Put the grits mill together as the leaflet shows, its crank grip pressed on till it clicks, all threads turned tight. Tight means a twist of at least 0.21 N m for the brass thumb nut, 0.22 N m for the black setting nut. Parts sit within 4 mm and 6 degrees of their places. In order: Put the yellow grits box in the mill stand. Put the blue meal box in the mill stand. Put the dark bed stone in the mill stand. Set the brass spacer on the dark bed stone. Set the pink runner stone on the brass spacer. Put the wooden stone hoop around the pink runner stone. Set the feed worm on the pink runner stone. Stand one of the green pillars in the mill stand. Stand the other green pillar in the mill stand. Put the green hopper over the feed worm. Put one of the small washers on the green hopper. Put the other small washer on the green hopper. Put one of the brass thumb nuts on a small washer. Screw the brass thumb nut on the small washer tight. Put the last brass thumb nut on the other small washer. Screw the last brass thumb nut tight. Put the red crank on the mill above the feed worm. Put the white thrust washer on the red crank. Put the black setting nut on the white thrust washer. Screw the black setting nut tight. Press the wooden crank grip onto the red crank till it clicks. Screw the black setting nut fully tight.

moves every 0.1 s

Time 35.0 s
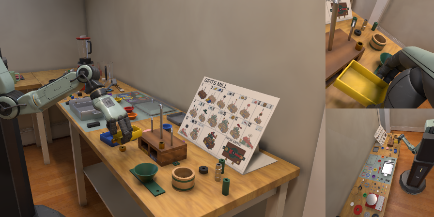C519 R460613492510599509567500426051t520520649i530590650m508590650r486552567e351586510

R501540500502502496500
R501533500502502497500
R504523502
R506515503
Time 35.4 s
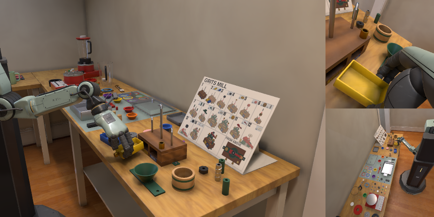C519 R462626492513599511565500424051t520520649i530590650m508590650r486552567e346587510

R505507503500500499500
hold
hold
hold
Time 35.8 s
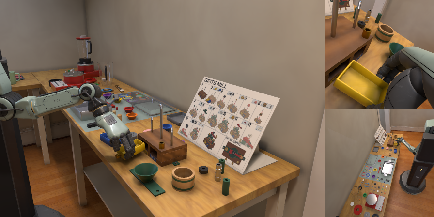C519 R462628493514598511565499424051t520520649i530590650m508590650r486552567e347587510

hold
hold
R500499499
hold
Rt500519497m500492498
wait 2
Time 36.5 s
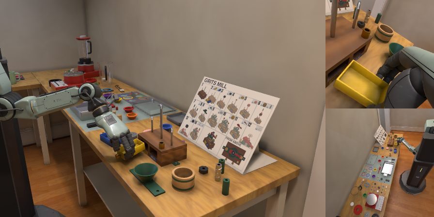C519 R462627493514598511565499424051t519520649i530590650m508590650r486552567e347587510

R501501500
R502502500500499499500
R503503500
R503504500500499500500
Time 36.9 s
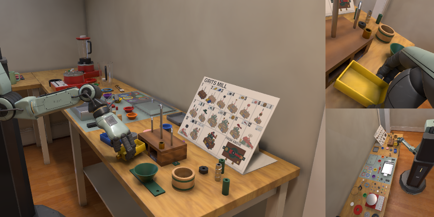C519 R463628493514598511566499425051t519520649i530589650m508590650r486552567e347587510

R504503501
R505503500
R505503500
R504503500
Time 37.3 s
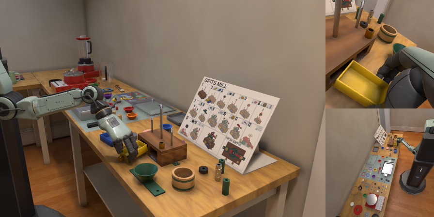C519 R465630493514598511567499425051t519520649i530589650m508590650r486552567e349586510

R504501501500501501500
R504498503499502502500
R503496504498503502500
R502497504497503502500
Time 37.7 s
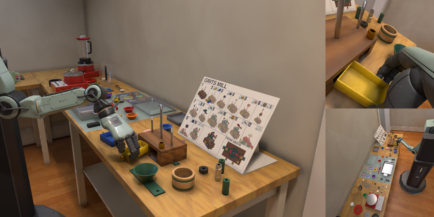C519 R467630494512599510564499424051t519520649i530589650m508590650r486552567e352585510

R502497505498503503500
R502496505498503503500
R502496504498503503500
R502497505498503503500
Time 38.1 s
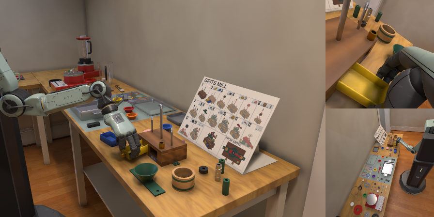C519 R467628495509599506561499421051t519520649i530589650m508590650r486552567e355584512

R502497505498503503500
R502497504498503503500
R502498504t503519497i500490498
hold
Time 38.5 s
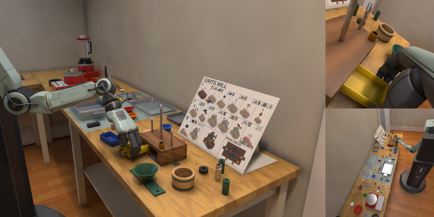C519 R468627497505600503558499418051t519520649i530589650m508590650r486552567e359582513

R500499500
hold
hold
R507499505500501501500
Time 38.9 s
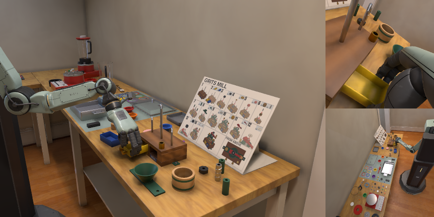C519 R468627497505600503558499418051t520520649i531589650m508590650r486552567e359582513

R514498511499502502500
R516498512
R513499510499501501500t501515498i499493499m500494498
R507499506t500505500i500497500m500498500
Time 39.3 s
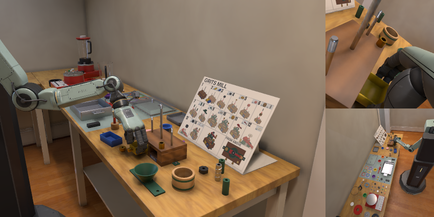C519 R474627502503600501556500417051t520520649i531590650m508590650r486552567e367579516

Rt500499500i500501500m500501500
hold
Rt500499500m500501500
Ri500501500m500501500
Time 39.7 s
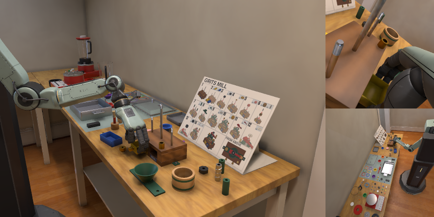C519 R475627502503600501556499417055t520518649i531591650m508591650r486552567e367578516

Rt500497500i500503500m500503500
Rt500494500i500507500m500507500r500499504
Rt499496500m500505500r500499506
Rt499499500i500503500r500499506
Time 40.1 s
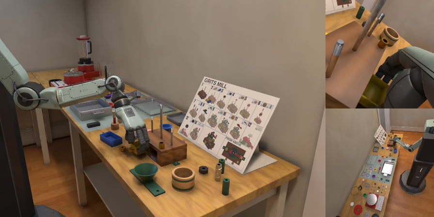C519 R475627502503600501556499417065t520513649i531597650m508597650r486551571e367578516

Rr500499506
Rt500501500r501499506
R499500499r501498505
R491500494500501501500
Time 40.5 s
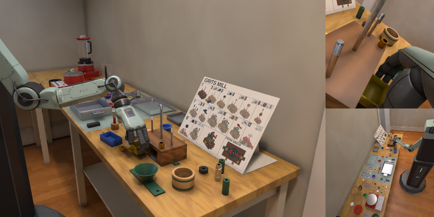C519 R474627502503600501556499417065t520514649i531598650m508597650r487549578e367579516

R482500489
R473501484499501501500
R467501483499501502500
R469501499
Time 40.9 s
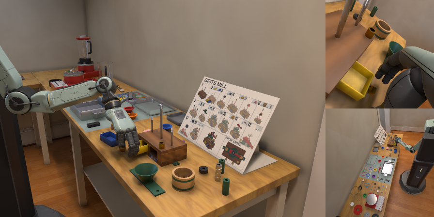C519 R464627496501600500555500416065t520514649i531598650m508597650r487548579e358583514

R476501516
R491501522499500501500
R505500520
R515500517
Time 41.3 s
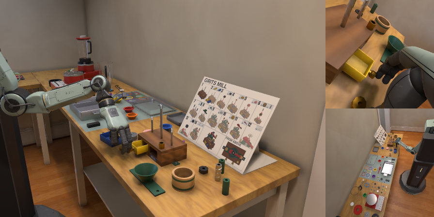C519 R459627504500600500554499416065t520514649i531598650m508597650r487548579e354584516

R519500514
R517500511
R514499508
R510499506
